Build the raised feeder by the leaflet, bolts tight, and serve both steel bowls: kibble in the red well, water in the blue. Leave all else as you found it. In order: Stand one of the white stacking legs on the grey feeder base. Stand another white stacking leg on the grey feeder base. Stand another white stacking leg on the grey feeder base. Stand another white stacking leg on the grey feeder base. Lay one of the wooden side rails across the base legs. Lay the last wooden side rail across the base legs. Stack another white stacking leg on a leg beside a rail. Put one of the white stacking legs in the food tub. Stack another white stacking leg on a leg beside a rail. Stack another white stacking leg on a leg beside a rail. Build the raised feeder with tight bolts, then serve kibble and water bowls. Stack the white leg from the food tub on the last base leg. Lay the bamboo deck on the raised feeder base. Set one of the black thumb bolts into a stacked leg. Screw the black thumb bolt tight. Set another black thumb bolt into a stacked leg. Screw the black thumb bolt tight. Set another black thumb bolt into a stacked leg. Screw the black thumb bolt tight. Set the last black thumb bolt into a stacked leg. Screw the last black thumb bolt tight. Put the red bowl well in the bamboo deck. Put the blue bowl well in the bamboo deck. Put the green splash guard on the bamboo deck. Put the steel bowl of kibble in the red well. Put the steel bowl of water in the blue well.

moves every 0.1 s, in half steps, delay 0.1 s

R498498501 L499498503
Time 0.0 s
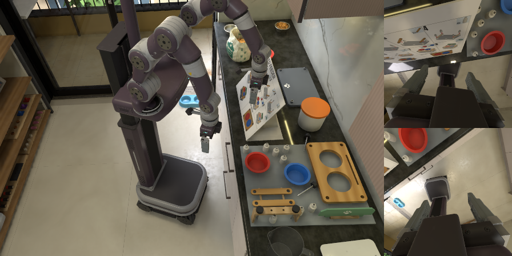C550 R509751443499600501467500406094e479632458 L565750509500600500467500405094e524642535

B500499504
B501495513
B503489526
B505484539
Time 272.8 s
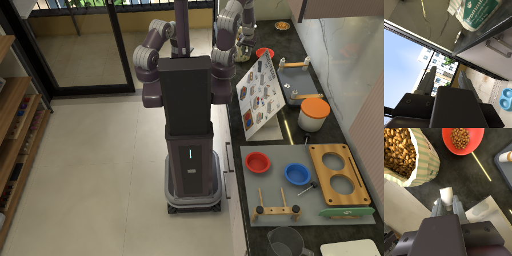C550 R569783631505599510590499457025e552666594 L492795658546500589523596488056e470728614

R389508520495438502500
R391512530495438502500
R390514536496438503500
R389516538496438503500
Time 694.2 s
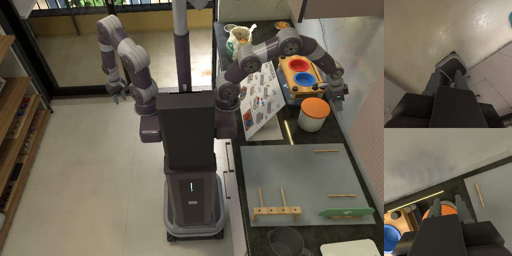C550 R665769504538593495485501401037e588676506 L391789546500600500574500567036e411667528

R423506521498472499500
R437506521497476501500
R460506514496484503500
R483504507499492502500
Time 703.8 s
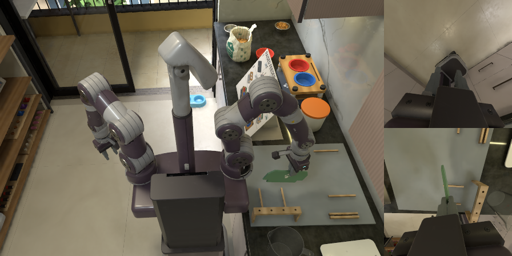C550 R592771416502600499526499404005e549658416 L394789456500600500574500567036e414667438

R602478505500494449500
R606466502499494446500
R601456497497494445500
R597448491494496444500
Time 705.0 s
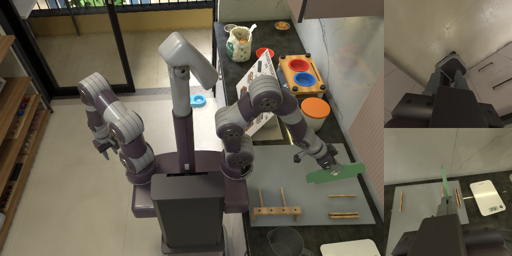C550 R631753407570570484494483402005e549657416 L394789456500600500574500567036e414667438

R475504455512550497500
R471506455512550497500
R467508458513550500500
R461510461513550500500
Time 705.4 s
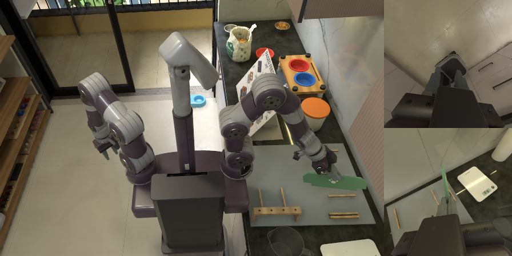C550 R627754397562571467460493409005e551655416 L394789456500600500574500567036e414667438

R456512466513550502500
R453514469513550502500
R448516475512550503500
R443516479512550503500
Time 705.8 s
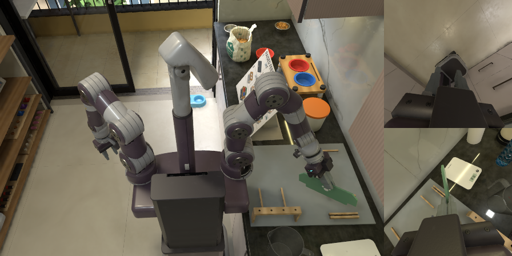C550 R618756390547575454430501428005e553654416 L394789456500600500574500567036e414667438

R441516485513550504500
R440518491515550505500
R436518498514550507500e498502499
R436518505514548507500
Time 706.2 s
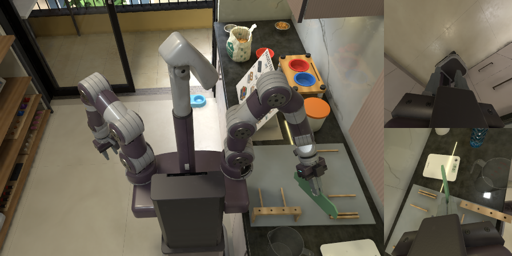C550 R606760386527581448409504458005e554653416 L394789456500600500574500567036e414667438

R436518514516548508500
R440516518515546510500e504500502
R463510513510530507500e502502501 Le496498505
R486504506e500502500
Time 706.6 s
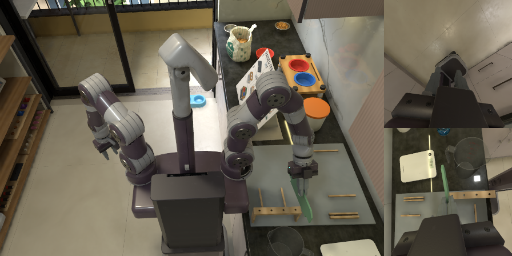C550 R593763388505587451400501491005e554654416 L394789456500600500574500567036e414668437

Re500500500
hold
R503498499
R520496494
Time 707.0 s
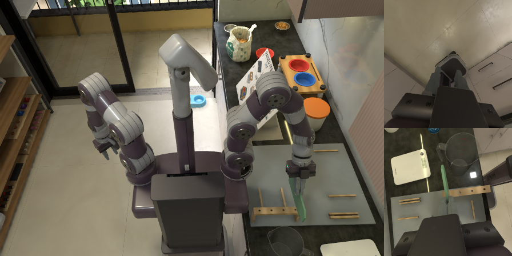C550 R591764389502588453400500496005e554654416 L394789456500600500574500567036e414667438

R543496489
R572494484500498500500
R596490480
R607488476
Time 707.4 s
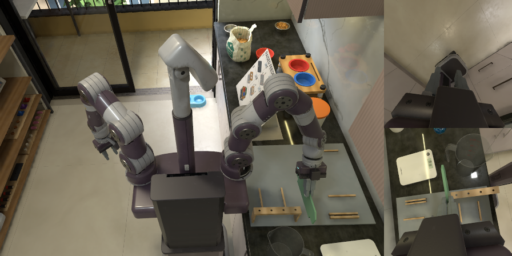C550 R603763387501588453400499496005e560655415 L394789456500600500574500567036e414667438

R610488475499498497500
R610488475
R610488475
R610488475
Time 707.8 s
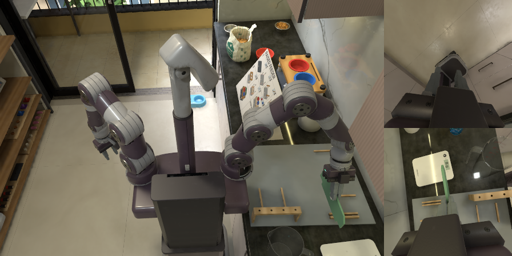C550 R626761382502588453400499495005e574661413 L394789456500600500574500567036e414667438

R610488475
R610488475
R610488475499500497500
R608488474
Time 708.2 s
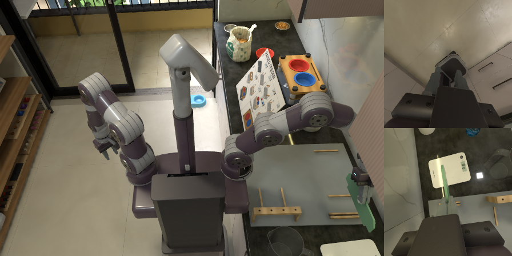C550 R649759377502588453400499495005e588670410 L394789456500600500574500567036e414667438

R601490475499502497500
R578492482
R550492488
R522494495
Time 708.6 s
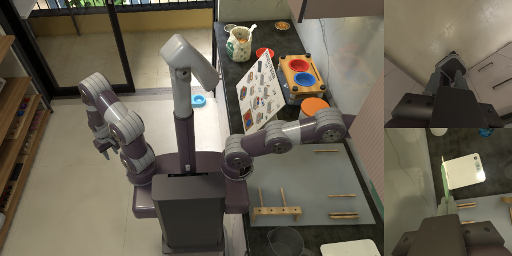C550 R668758372501589454400499497005e601685407 L394789456500600500574500567036e414667438

R504494500
hold
hold
hold
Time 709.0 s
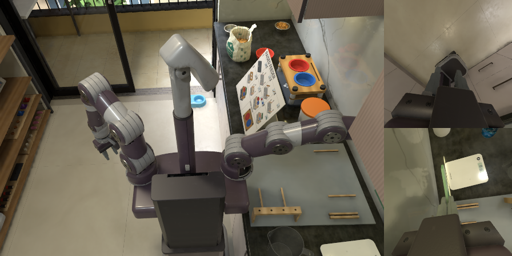C550 R670757372502588453400500496005e603687407 L394789456500600500574500567036e414667438

B503500500
B508500500
B513500500
B519500500
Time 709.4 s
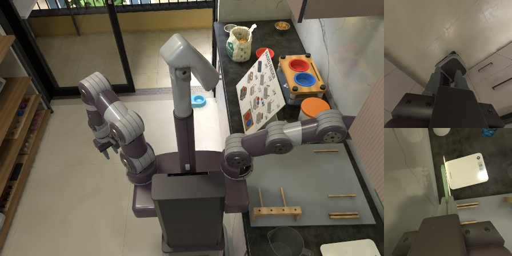C550 R670758373502588453400500496005e603687409 L394789458500600501574500567036e414667439

B525500500
B530500500
B535500500
B541500500
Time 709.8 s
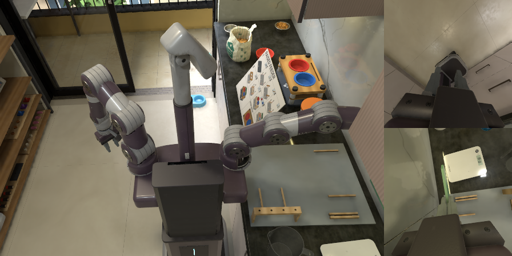C550 R670758385502588453400500496005e602687418 L394789469500600500574500567036e413667449

B545500500
B549500500
B554500500
B559500500
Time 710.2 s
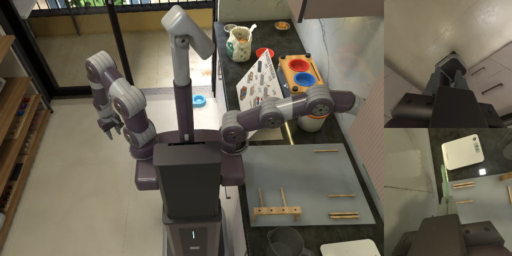C550 R669758404502588453400500496005e602687437 L393789489500600500574500567036e413667468

B562500500
B565500500
B567500500
B570500500
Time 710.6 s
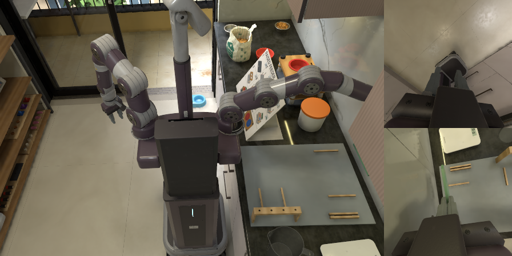C550 R668758431502588453400500496005e601687463 L392789515500600500574500567036e412667494

B572500500
B574500500
B576500500
B577500500
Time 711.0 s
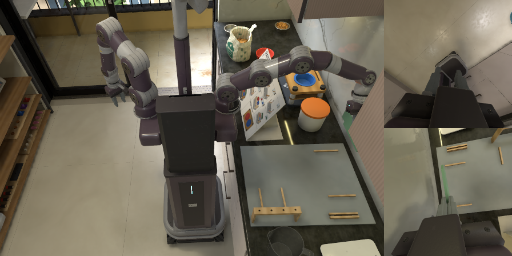C550 R667758462502588453400500496005e600687493 L391789546500600500574500567036e411667524

B577500500
B576500500
B576500500
B575500500
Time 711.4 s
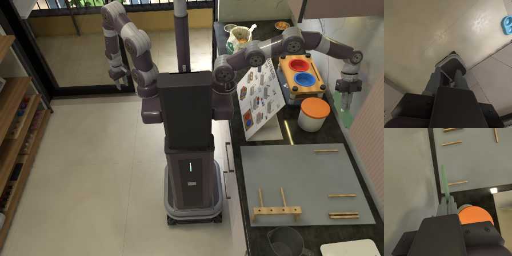C550 R666758495502588453400500496005e599687526 L390789579500600500574500567036e410667556

B574500500
B572500500
B570500500
B567500500
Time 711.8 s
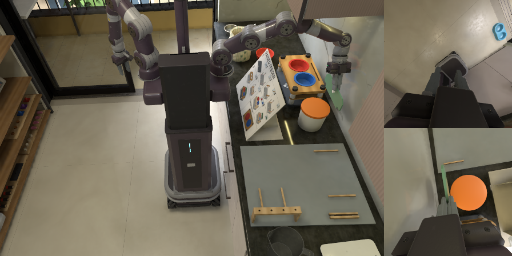C550 R665758526502588453400500496005e598687557 L389789610500600500574500567036e409667588

B564500500
B561500500
B557500500
B554500500
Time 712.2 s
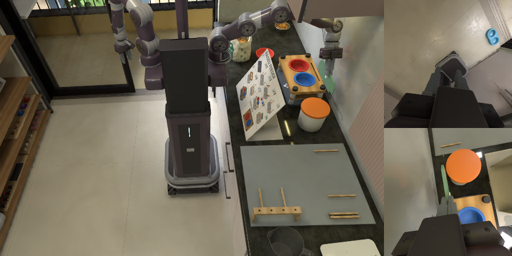C550 R664758553502588453400500496005e597687584 L388789637500600500574500567036e408667615

B550500500
B544500500
B539500500
B535500500
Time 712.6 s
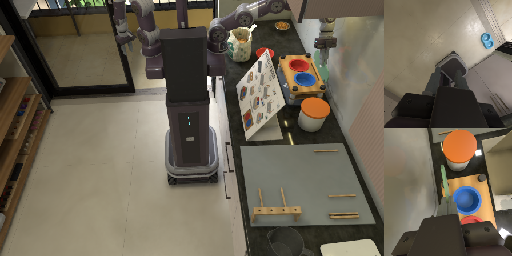C550 R663758573502588453400500496005e596687606 L388789657500600500574500567036e407667636

B530500500
B524500500
B518500500
B513500500
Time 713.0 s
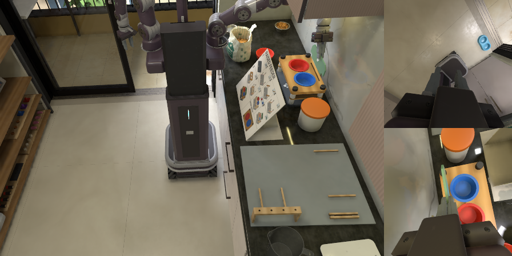C550 R663758585502588453400500496005e596687619 L387789669500600500574500567036e407667649

B507500500
R497498496
hold
hold
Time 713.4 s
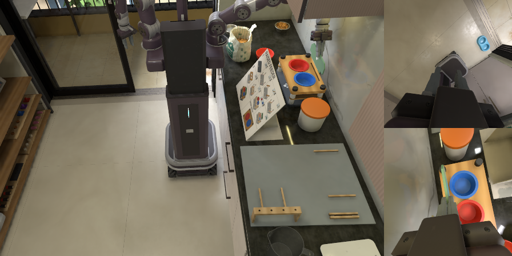C550 R663758587502588453400500496005e596687622 L387789672500600500574500567036e406667653

hold
hold
R498518504
R499538502
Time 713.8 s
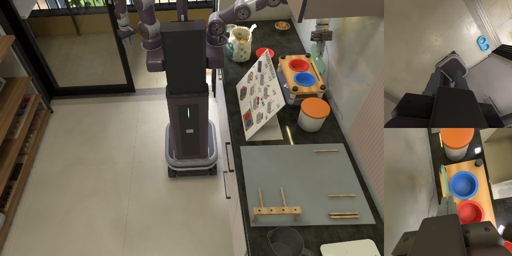C550 R663758587502588453400501496005e596687622 L387789671500600500574500567036e406667653

R499544502
R502536501
R499522502
hold
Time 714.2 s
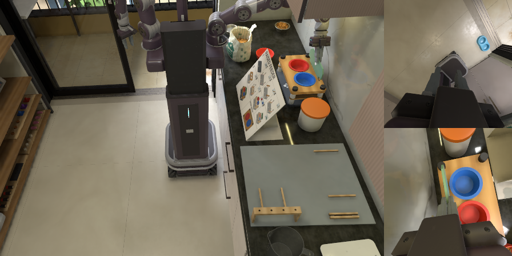C550 R663767587502588453400500496005e598691622 L387789671500600500574500567036e406667653

hold
hold
hold
hold
R507504499495500491500
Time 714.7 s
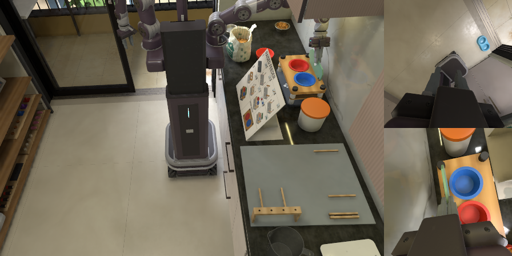C550 R663767587502588453400500496005e598691622 L387789671500600500574500567036e406667653

R514508498491500482500
R512510499493500486500
R504508502
R497506501
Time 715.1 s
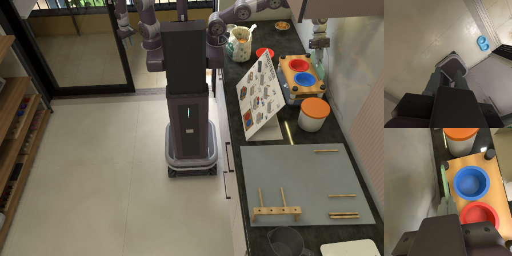C550 R665769587509586450400508496005e597691623 L387789671500600500574500567036e406667653

R496504500
R494504499
R493504501
R492504503
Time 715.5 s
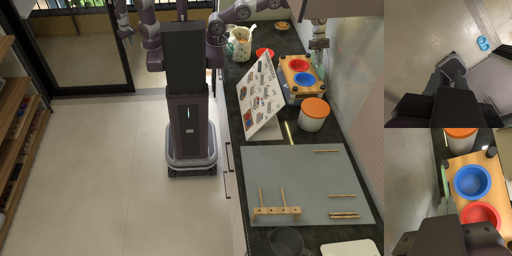C550 R665770587510586451400509497005e597691623 L387789671500600500574500567036e406667653

R492504503496500505500
R499506502497500510500
R505506503499500515500
R506502501502500514500
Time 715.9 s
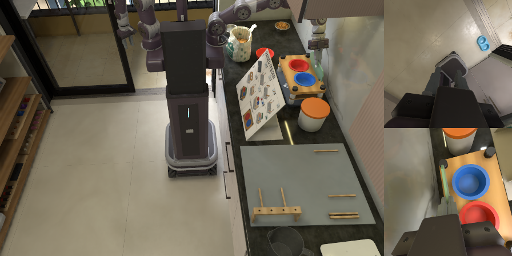C550 R665771588507586450400506497005e598692623 L387789671500600500574500567036e406667653

R504502500505500509500
R501502498505500503500
R497506496504500500500
R497506496
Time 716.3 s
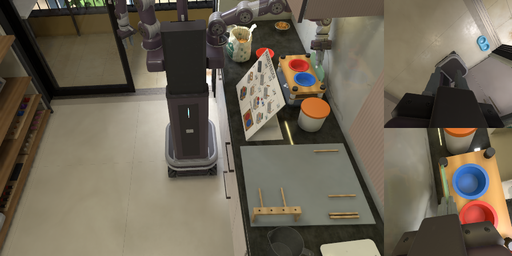C550 R666772588500588452400499497005e601698622 L387789671500600500574500567036e406667653

R498508499
R500510500
R498510499
hold
